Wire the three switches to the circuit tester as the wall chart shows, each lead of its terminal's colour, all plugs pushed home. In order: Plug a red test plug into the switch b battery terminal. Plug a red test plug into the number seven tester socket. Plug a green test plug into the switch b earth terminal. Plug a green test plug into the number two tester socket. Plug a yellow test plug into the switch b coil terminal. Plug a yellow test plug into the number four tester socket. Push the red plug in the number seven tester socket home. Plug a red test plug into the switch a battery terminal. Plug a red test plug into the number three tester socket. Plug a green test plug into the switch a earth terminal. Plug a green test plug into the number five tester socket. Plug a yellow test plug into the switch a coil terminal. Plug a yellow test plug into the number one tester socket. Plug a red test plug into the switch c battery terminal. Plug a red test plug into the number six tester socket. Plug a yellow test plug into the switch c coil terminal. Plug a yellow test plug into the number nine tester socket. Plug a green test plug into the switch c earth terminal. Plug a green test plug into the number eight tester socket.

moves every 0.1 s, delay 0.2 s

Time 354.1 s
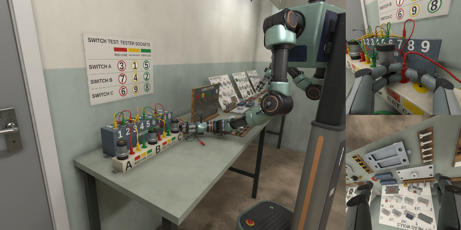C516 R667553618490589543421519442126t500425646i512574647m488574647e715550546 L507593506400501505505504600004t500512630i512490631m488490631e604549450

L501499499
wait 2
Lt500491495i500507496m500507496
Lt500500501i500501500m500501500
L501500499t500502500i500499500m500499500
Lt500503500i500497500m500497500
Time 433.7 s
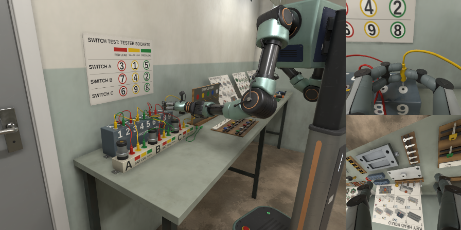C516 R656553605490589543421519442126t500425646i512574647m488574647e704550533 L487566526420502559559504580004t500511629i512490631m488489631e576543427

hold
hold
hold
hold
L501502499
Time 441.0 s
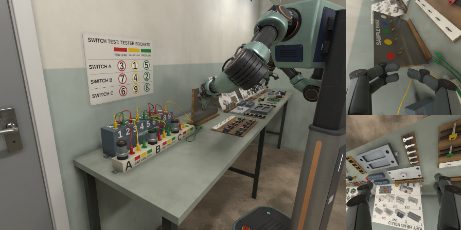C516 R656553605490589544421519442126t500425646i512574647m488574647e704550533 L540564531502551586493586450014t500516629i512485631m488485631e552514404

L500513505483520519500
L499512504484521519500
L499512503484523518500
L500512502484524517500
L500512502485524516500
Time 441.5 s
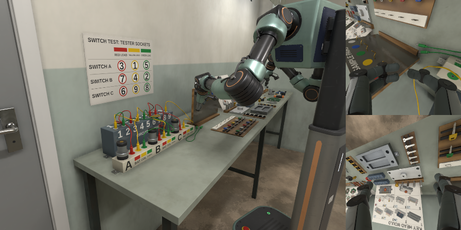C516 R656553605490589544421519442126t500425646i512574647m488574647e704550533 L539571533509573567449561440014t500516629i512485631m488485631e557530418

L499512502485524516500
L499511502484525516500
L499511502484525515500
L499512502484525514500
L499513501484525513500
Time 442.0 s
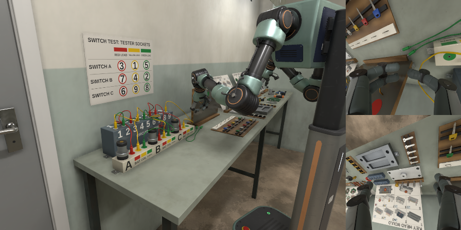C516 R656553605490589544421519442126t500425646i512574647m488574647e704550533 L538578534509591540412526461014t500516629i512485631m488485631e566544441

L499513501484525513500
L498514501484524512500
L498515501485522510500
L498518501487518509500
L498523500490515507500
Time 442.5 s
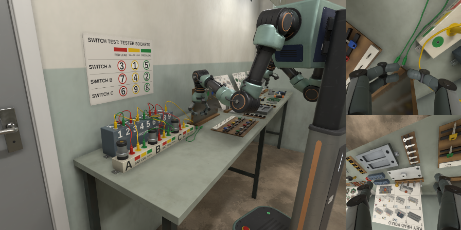C516 R656553605490589544421519442126t500425646i512574647m488574647e704550533 L537587535500599511400499501014t500516629i512485631m488485631e578549463

L499523499494510505500
L499519499
L499513499
hold
L500501499500500500500
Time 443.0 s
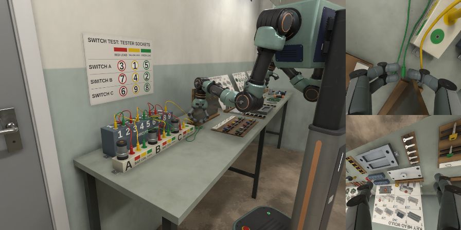C516 R656553605490589543421519442126t500425646i512574647m488574647e704550533 L536598535493600501402493517014t500516629i512485631m488485631e583550468

hold
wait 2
L499503499
L497507498
L496509497
L497509497
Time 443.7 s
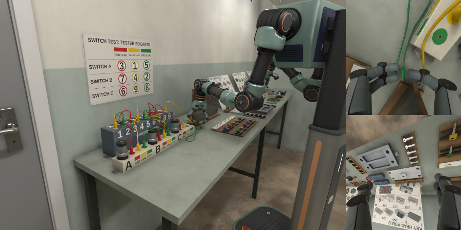C516 R656553605490589543421519442126t500425646i512574647m488574647e704550533 L535599535493600501402493517014t500516629i512485631m488485631e583550468

L498512498
L499515499
L500512500
L500508500
L500504500
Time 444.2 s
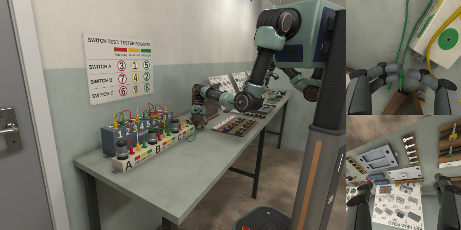C516 R656553605490589543421519442126t500425646i512574647m488574647e704550533 L534607534493600501402493517014t500516629i512485631m488485631e582549467

L500502501
L502500503
L504500505
L504500507
L504499508m500500499
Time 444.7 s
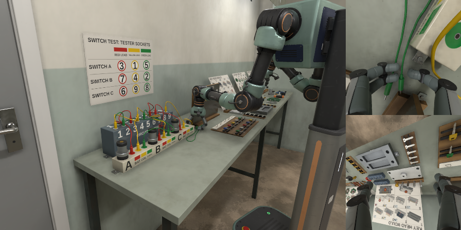C516 R656553605490589544421519442126t500425646i512574647m488574647e704550533 L534608536493600501402493517014t500516629i512485630m488485631e582549468

L504499508
L504500507
L502500505
L501500503m500500501
L501500503
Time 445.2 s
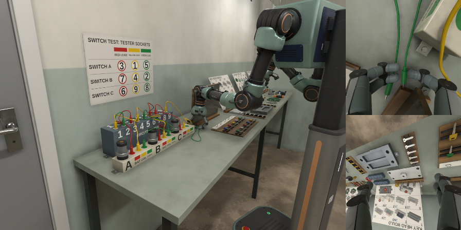C516 R656553605490589543421519442126t500425646i512574647m488574647e704550533 L536608540493600501402493517014t500516629i512485630m488485630e584549472

L500500503
hold
hold
Li500499501
hold
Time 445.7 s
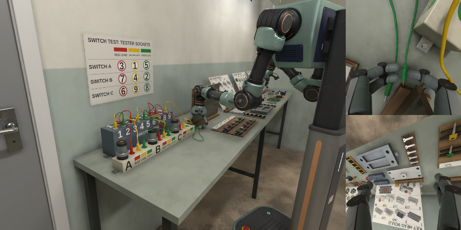C516 R656553605490589543421519442126t500425646i512574647m488574647e704550533 L536608541493600501402493517013t500516629i512485630m488485630e584549474

hold
L501500501
L501500502m500499501
hold
hold
hold
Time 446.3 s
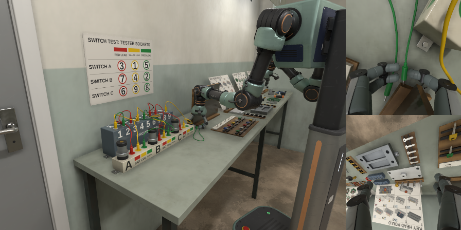C516 R656553605490589543421519442126t500425646i512574647m488574647e704550533 L536608541493600501402493517013t500516629i512485630m488485631e584549474

Li500499501
hold
Lt500495500i500505500m500505500
hold
Li500505500m500505500
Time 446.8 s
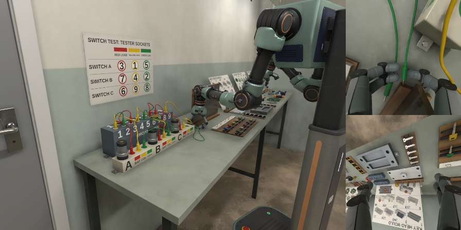C516 R656553605490589543421519442126t500425646i512574647m488574647e704550533 L536608541493600501402493517009t500514629i512487630m488487631e584549474

Lt500501500i500500501m500505500
Lt500500499i500501499m500501499
Lt500497498i500503499m500503498
hold
Lt500496498i500503499
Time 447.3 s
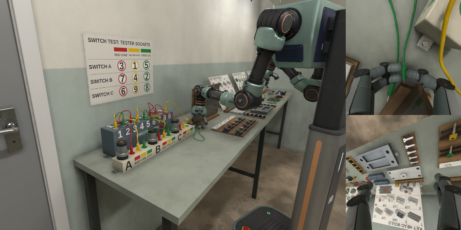C516 R656553605490589543421519442126t500425646i512574647m488574647e704550533 L536608542493600501402493517006t500513629i512489630m488490630e584549474

L500499499
L500497499t500495498i500503499m500503499
L500494499t500495497i500504498m500504498
L500491499
L500488499
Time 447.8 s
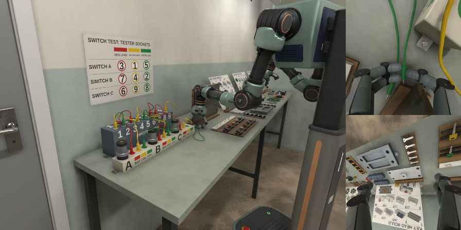C516 R656553605490589543421519442126t500425646i512574647m488574647e704550533 L536607542493600501402493517006t500513630i512490630m488490631e584549474

L500485499
L501486499
hold
hold
L500499500
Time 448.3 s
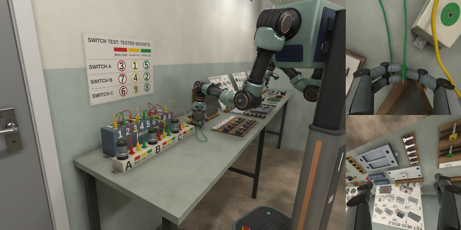C516 R656553605490589543421519442126t500425646i512574647m488574647e704550533 L536601541493600501402493517006t500513630i512490630m488490631e584549474

hold
L500492498501500499500t500491494i500507496m500508496
L501480496503498498500t500490494i500508496
L500469493505494495500t500489493m500509495
L499461491508489490500i500509496
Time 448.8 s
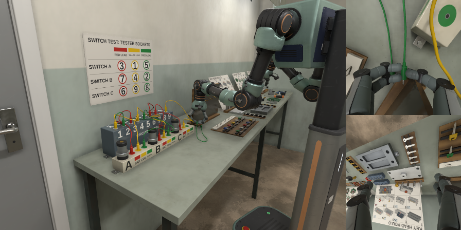C516 R656553605490589543421519442126t500425646i512574647m488574647e704550533 L536597541494600503401494515005t500513630i512490630m488490630e583549473

L497454490510484486500t500488492i500509495m500510495
L496449490510482482500t500487492i500510495
L497444491509482480500
L498439493508482479500t500486491i500511494m500511494
L500436495506484480500
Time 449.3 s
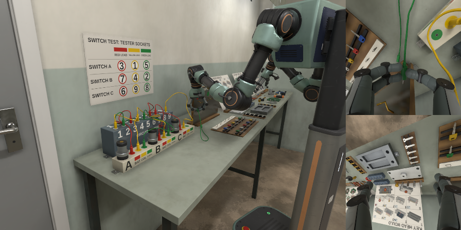C516 R656553605490589543421519442126t500425646i512574647m488574647e704550533 L536570537520596522404523486005t500512630i512490631m488490631e562544460

L502433497505486482500t500485490i500512493m500512493
L504433499504489485500
L505434500503491487500t500484489i500513493m500513493
L506434500503492489500
L507435500503494491500t500483488i500513492m500514492
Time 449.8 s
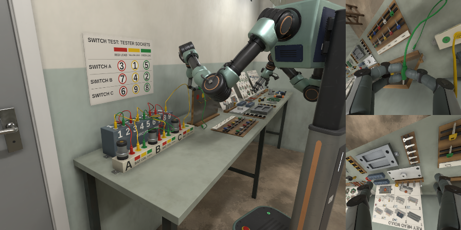C516 R656553605490589544421519442126t500425646i512574647m488574647e704550533 L537538536537586534417548470005t500512630i512490631m488490631e539529453

L509434498503495493500
L512437495503495493500
L516438491502496493500
L519440486501497494500
L523442482500497494500
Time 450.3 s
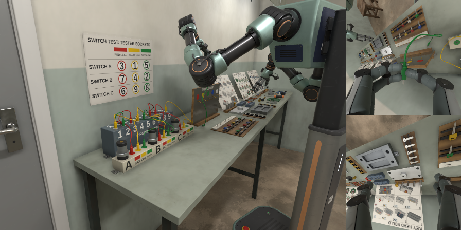C516 R656553605490589544421519442126t500425646i512574647m488574647e704550533 L542504534545579542428560464005t500512631i512490631m488490631e526514454

L526443478499497493500
L526446477499497493500
L526449477499497493500
L525454478499498493500
L523460479499498494500
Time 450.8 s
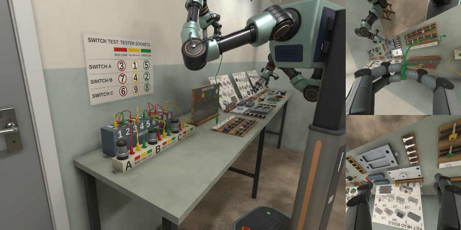C516 R656553604490589544421519442126t500425646i512574647m488574647e704550533 L555475523550575543438566459005t500512631i512490631m488490631e518497454

L519466482499498495500
L515473486499499496500
L510482491500500497500
L505492496
L502498499500500499500
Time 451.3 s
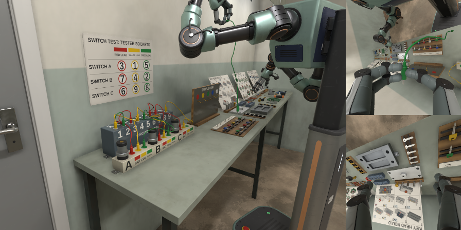C516 R656553605490589544421519442126t500425646i512574647m488574647e704550533 L563458515555571544444570456005t500512631i512490631m488490631e516488458

hold
hold
hold
L502499499
hold
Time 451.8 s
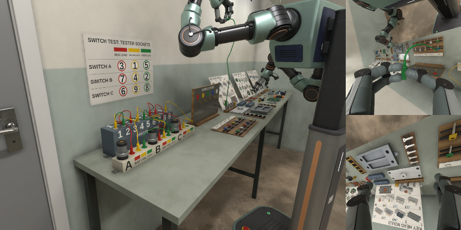C516 R656553605490589544421519442126t500425646i512574647m488574647e704550533 L564458514555571544445571456005t500512631i512490631m488490631e515488458

L502499499
hold
hold
hold
hold
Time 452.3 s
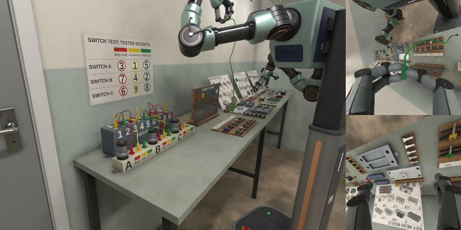C516 R656553605490589544421519442126t500425646i512574647m488574647e704550533 L564458514555571544445571456005t500512631i512490631m488490631e515488458

hold
hold
hold
hold
hold
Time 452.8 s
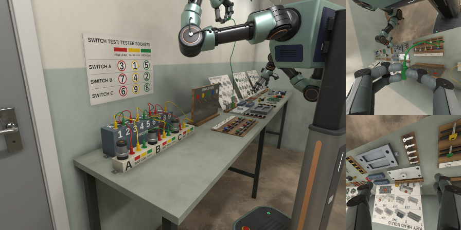C516 R656553605490589544421519442126t500425646i512574647m488574647e704550533 L564458514555571544445571456005t500512631i512490631m488490631e515488458

hold
hold
hold
hold
hold
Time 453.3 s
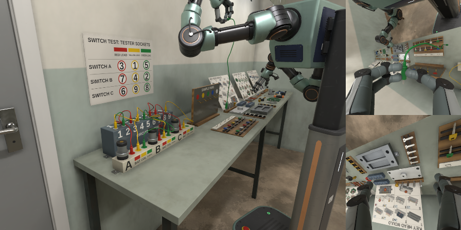C516 R656553605490589544421519442126t500425646i512574647m488574647e704550533 L564458514555571544445571456005t500512631i512490631m488490631e515488458

hold
hold
hold
hold
hold
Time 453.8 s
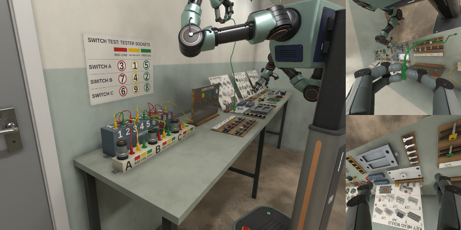C516 R656553605490589544421519442126t500425646i512574647m488574647e704550533 L564458514555571544445571456005t500512631i512490631m488490631e516488458

hold
hold
hold
hold
hold
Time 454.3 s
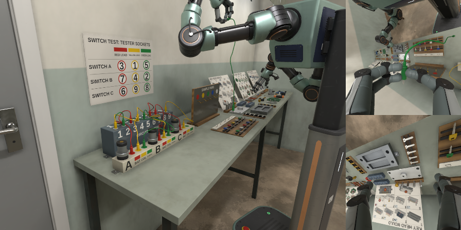C516 R656553605490589544421519442126t500425646i512574647m488574647e704550533 L564458514555571544445571456005t500512631i512490631m488490631e516488458

hold
hold
hold
hold
hold
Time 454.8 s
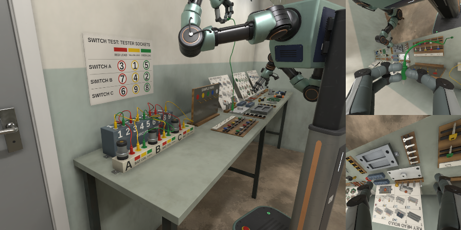C516 R656553605490589544421519442126t500425646i512574647m488574647e704550533 L564458514555571544445571456005t500512631i512490631m488490631e516488458

hold
hold
hold
hold
hold
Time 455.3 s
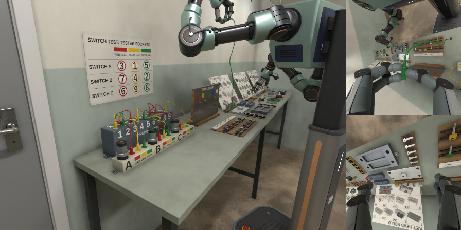C516 R656553605490589544421519442126t500425646i512574647m488574647e704550533 L564458514555571544445571456005t500512631i512490631m488490631e516488458

hold
hold
hold
hold
hold
